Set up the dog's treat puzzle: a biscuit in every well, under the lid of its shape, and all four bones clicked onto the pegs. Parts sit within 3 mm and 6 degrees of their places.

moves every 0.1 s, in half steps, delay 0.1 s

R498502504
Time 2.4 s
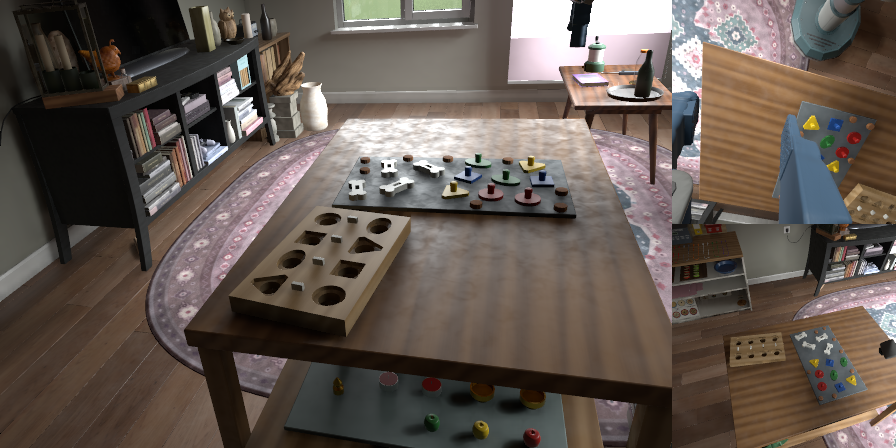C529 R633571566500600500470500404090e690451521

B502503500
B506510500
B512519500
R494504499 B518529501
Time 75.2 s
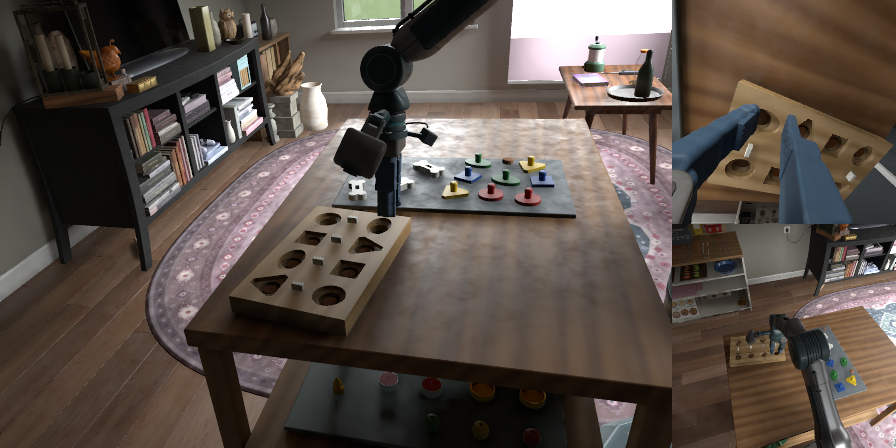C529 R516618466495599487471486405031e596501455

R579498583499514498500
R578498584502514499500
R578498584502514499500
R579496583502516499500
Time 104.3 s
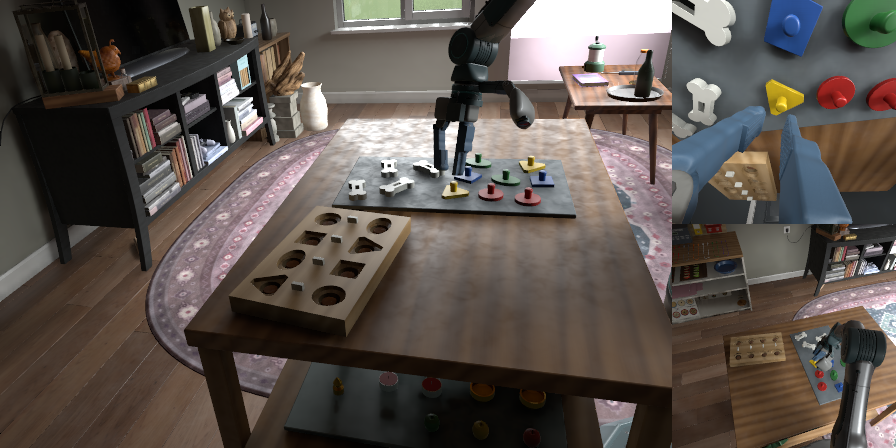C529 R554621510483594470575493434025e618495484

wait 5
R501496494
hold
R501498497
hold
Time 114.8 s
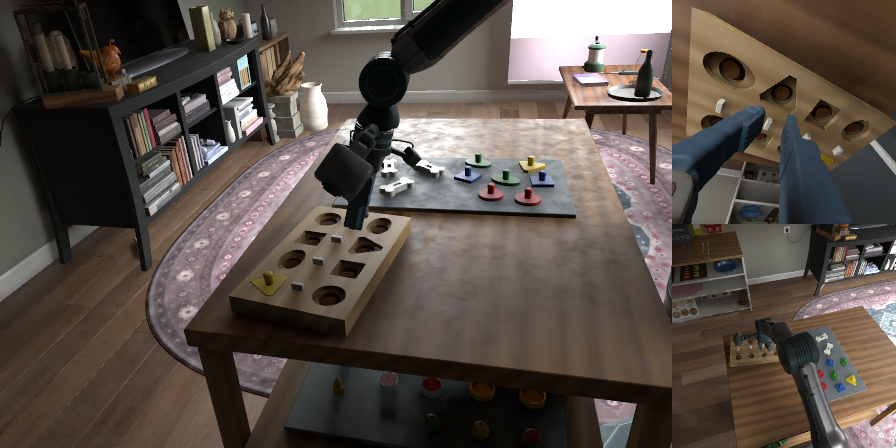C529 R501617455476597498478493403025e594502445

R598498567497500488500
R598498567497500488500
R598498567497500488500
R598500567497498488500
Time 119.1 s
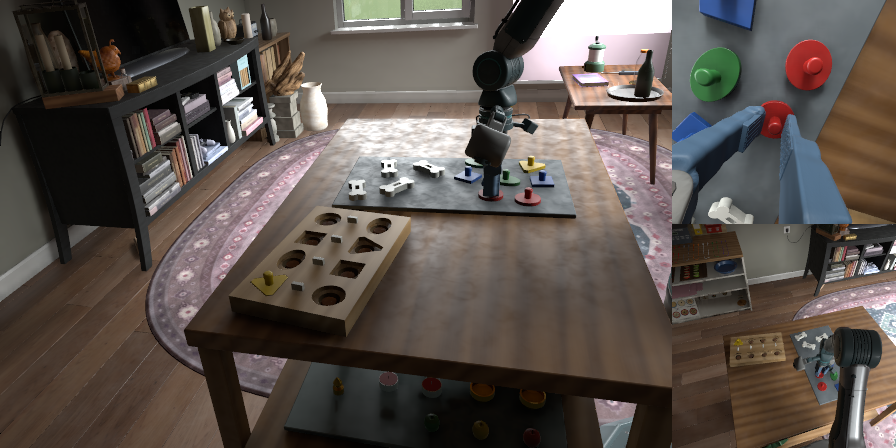C529 R571631504499600493478493403023e618489475

hold
hold
R501474497500500500497
R499450494
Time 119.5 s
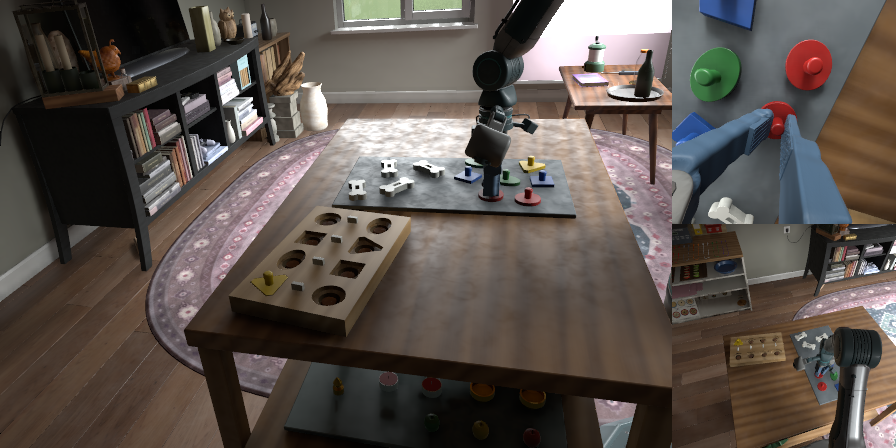C529 R571631504499600493478493403015e618489475

R485430479
R467432462
R444456440500496500500
R430482426
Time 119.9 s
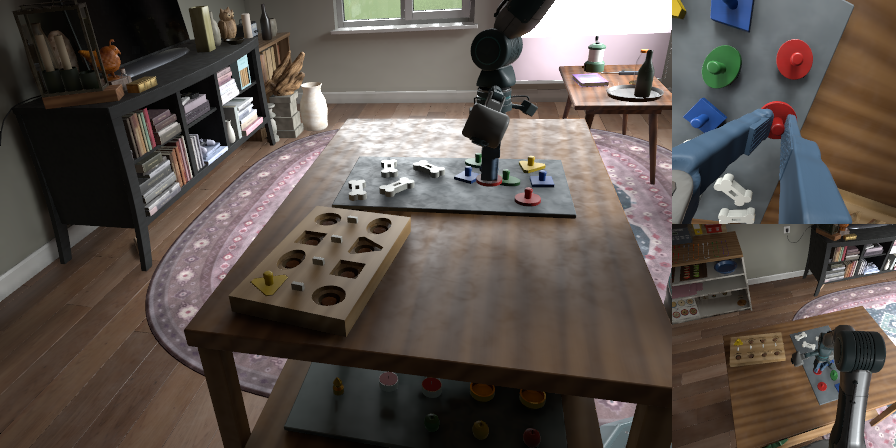C529 R568619500498600493478493403015e622484469

R423498418500494500500
R422498416498494501500
R423498418498494501500
R423496418498496501500
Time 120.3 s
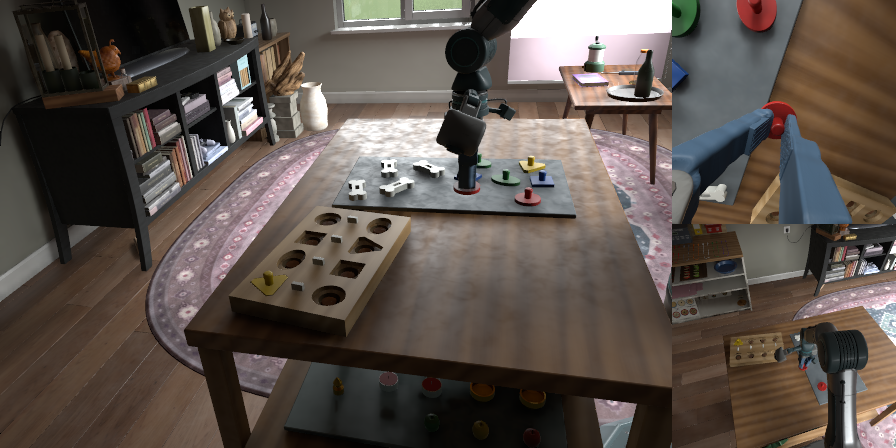C529 R552617485499600493482493402015e615485461

R425498417498496501500
R423498418499494503500
R423498418499494503500
R423498418498494501500
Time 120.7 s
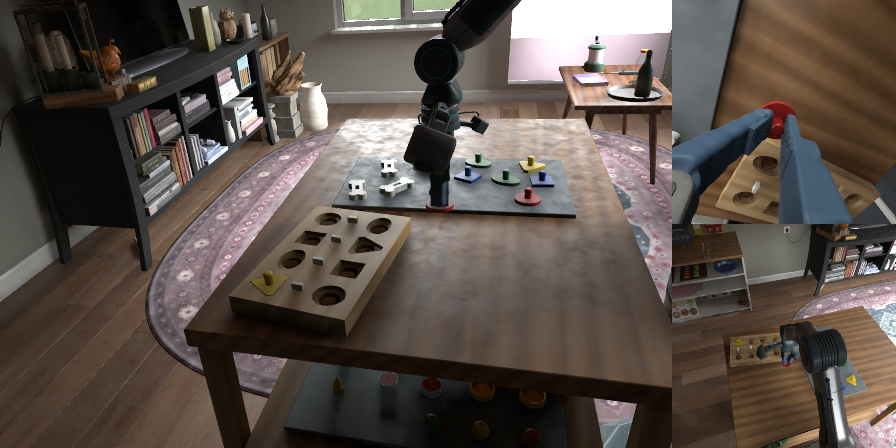C529 R536617468500600493485493401015e607490453

R424498420498494501500
R424498420
R424496420499496503500
R424496420499494503500
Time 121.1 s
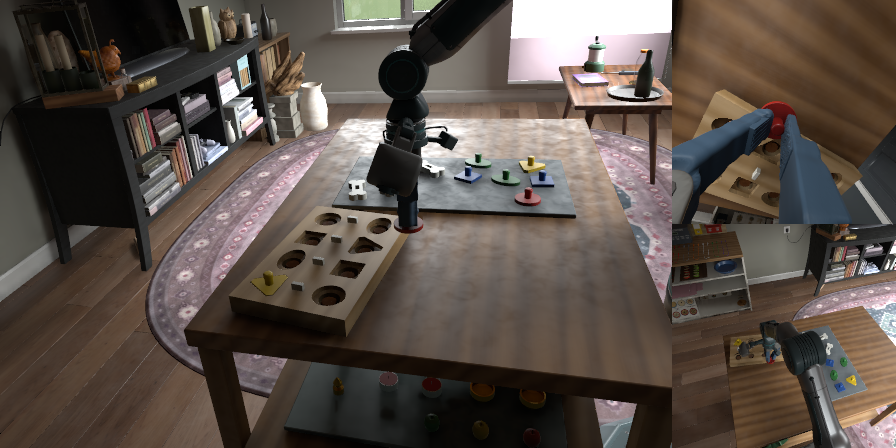C529 R520617451500600493489493401015e598498445

R424498420498494501500
R424498420498494501500
R425498421
R427498423499496503500
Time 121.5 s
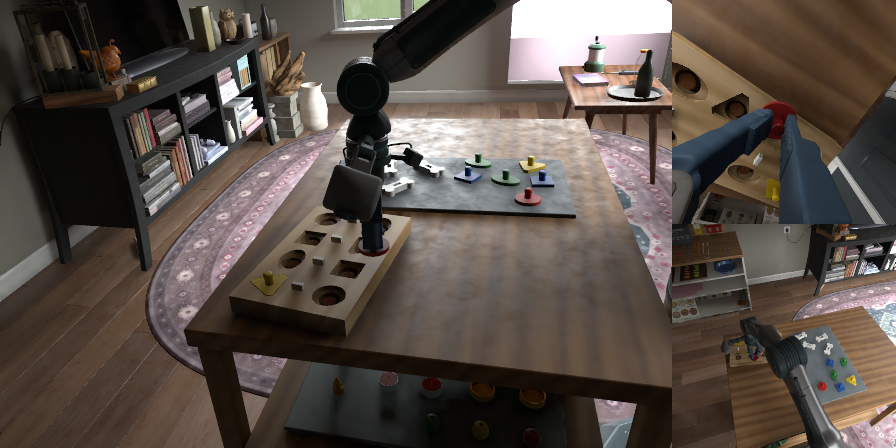C529 R503617434500600493492493401015e588509437

R433504431
R445514442
R465524463498498501500
R484530482
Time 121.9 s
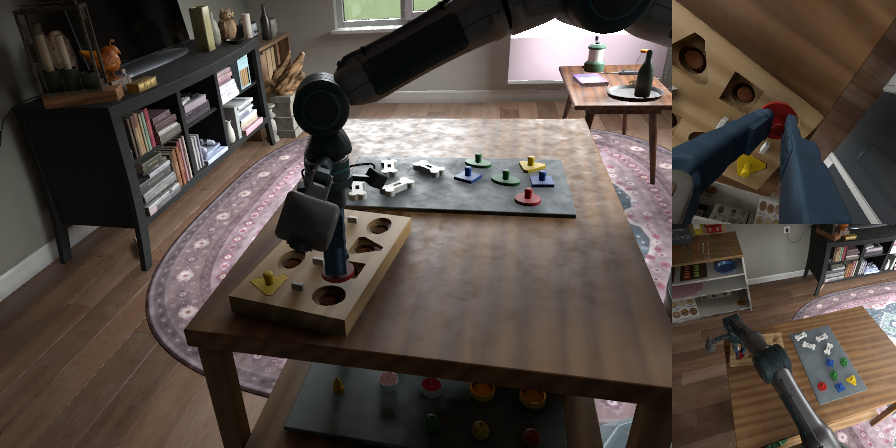C529 R489619419500600494494494400015e580525429

R495524496
R500512500
R503502501
hold
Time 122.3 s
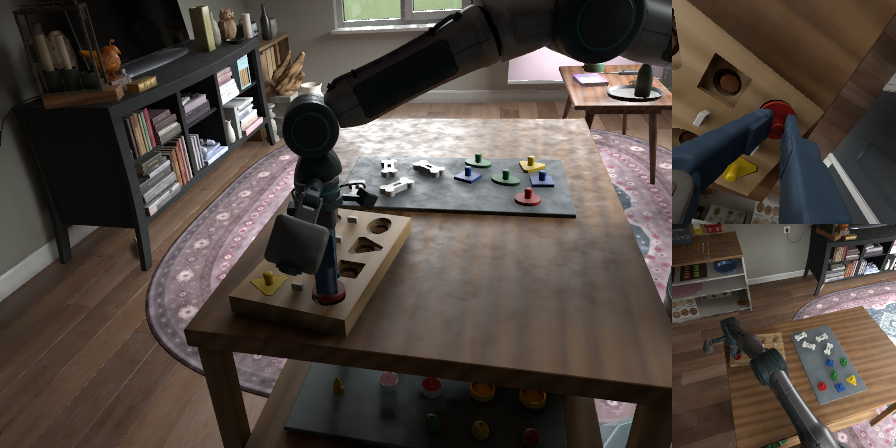C529 R486624416500600493495493400015e578531428

hold
hold
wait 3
R505496504
hold
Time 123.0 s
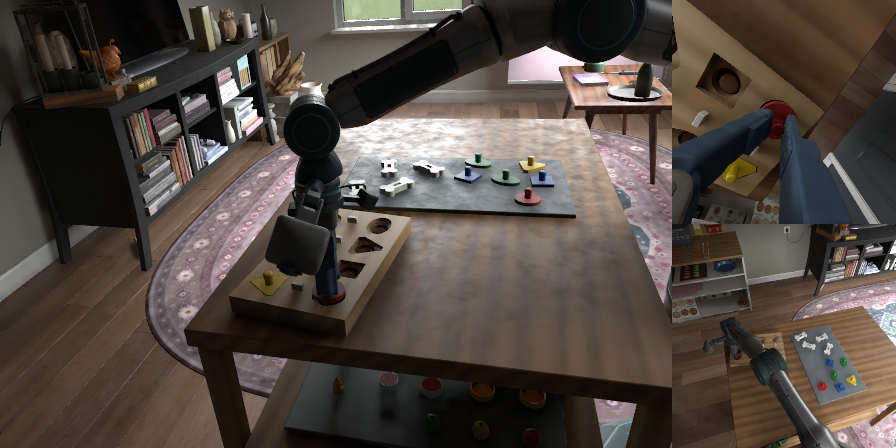C529 R486624416500600493495493400015e578531428

hold
hold
R502500503
R502502503
R502504503
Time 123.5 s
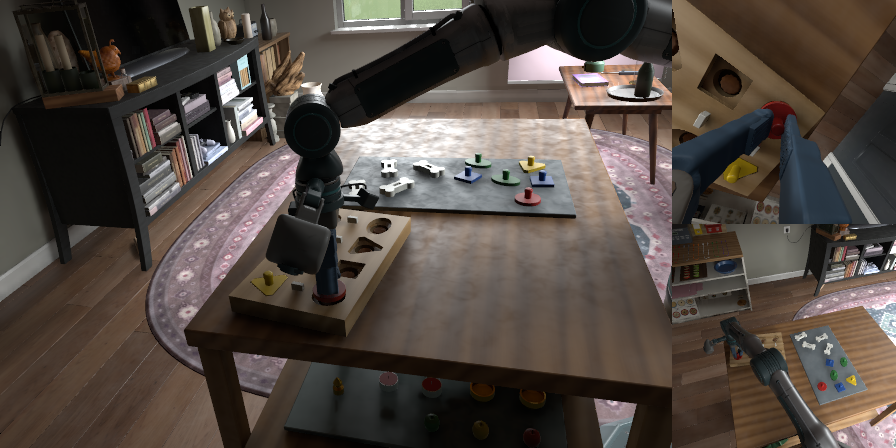C529 R487624417500600493495493400015e578531428

R501506502
R503508501
R503510501
hold
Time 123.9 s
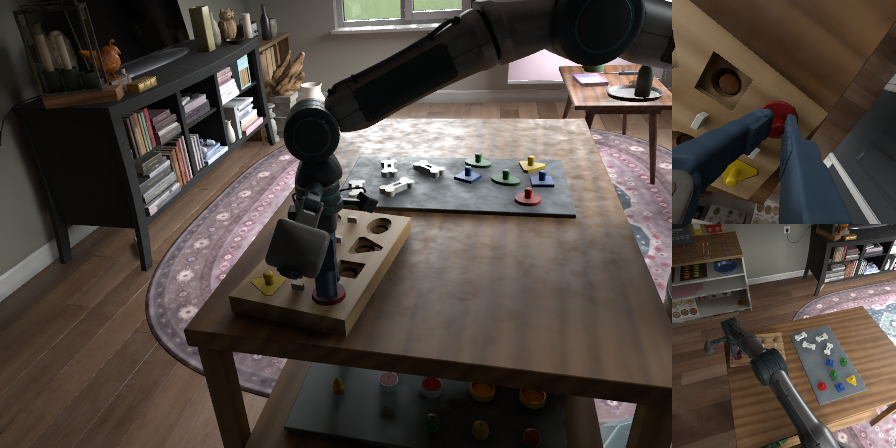C529 R486626417500600493495493400015e577532428

hold
hold
R503496501
hold
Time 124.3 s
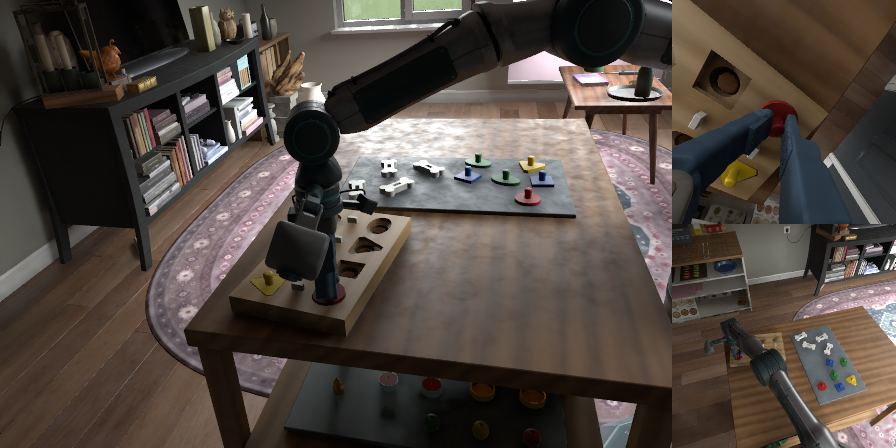C529 R486626417500600493495493400015e577532428

hold
R504498502
hold
R504498502500500500510
hold
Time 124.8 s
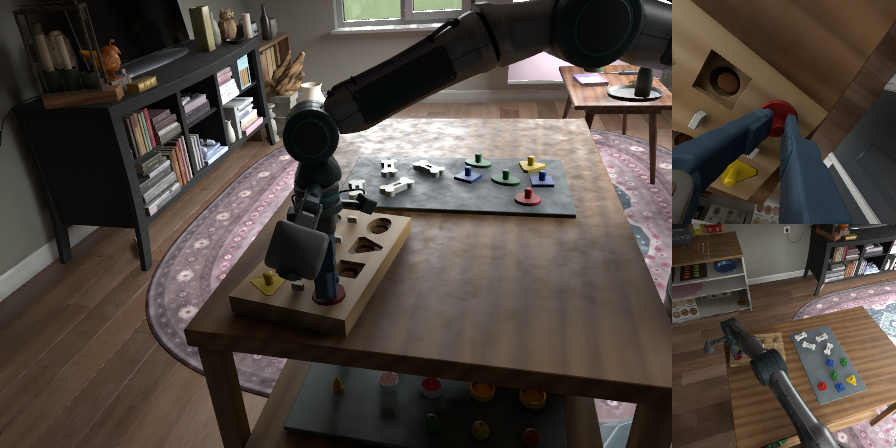C529 R486626417500600493495493400015e577532428

hold
hold
R504492502
R507474503
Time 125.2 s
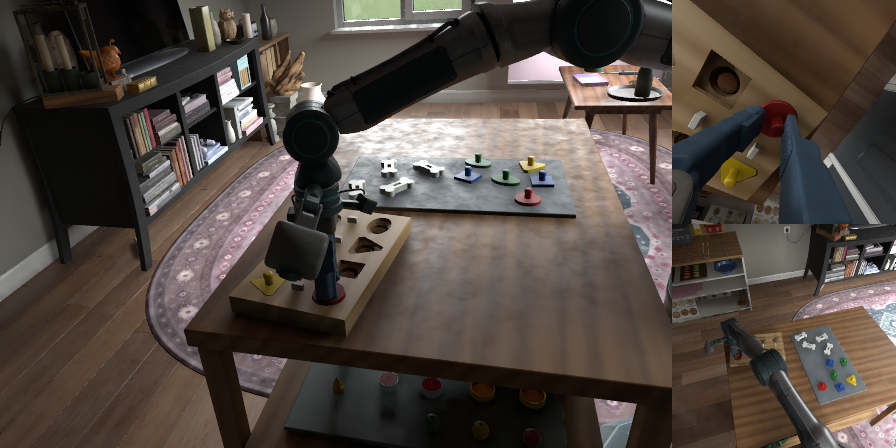C529 R486626417500600493495493400025e577532428

R514456508
R535450530499496503500
R558458556499492503500
R573474577500486504500
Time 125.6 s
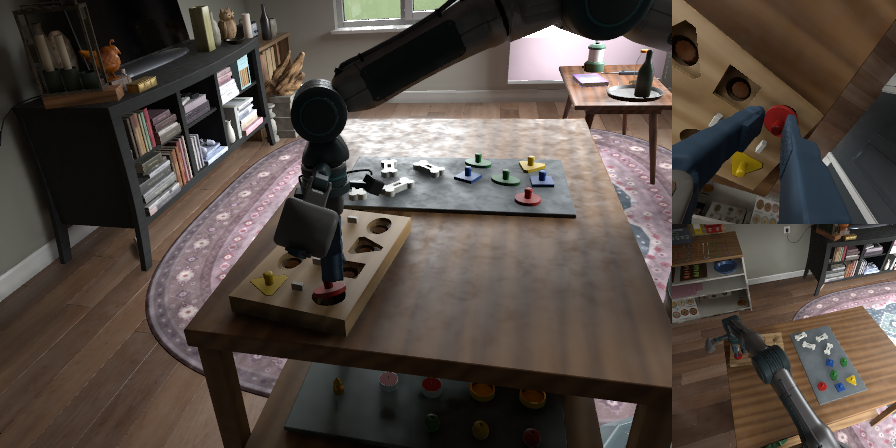C529 R490619421499600493497493400025e580524429

R579488583500482504500
R582496583500478504500
R582498583500478504500
R580498584500478504500
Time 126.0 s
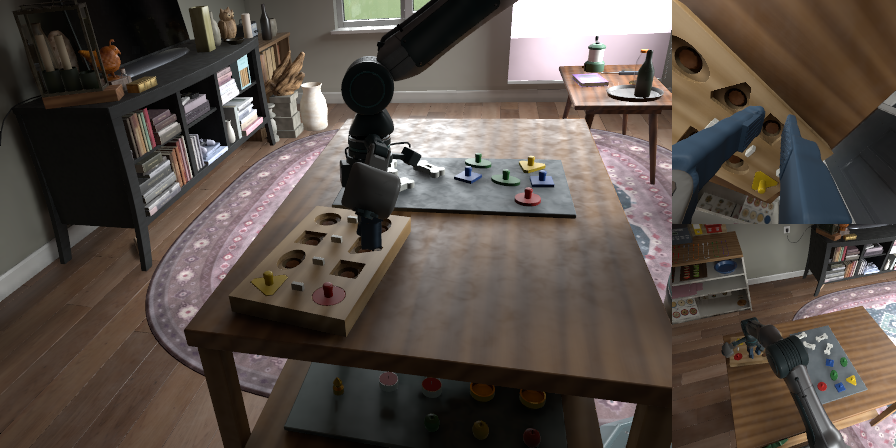C529 R507617438496600492511493401025e591506438

R580496584500478504500
R580496584499480503500
R582498583499480503500
R580498584499478503500
